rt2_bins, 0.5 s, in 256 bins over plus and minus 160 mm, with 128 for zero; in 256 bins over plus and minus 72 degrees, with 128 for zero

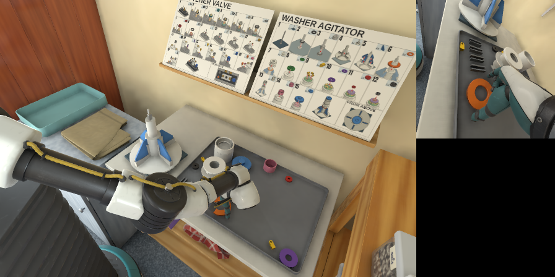R 249 -626 25, 0 0 -100, 87 49 0, 70, tips 15 -11 123, 15 104 124, 6 43 74, -10 40 66, -22 39 59. Base. Camera -237 -586 820, 73 3 -68, 7 -100 3

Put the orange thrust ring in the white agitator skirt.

0 128 128 124 128 128 128 75 128 132 129 128 124 129 128 128 128 128 128 128 128 128 128 128 128 128
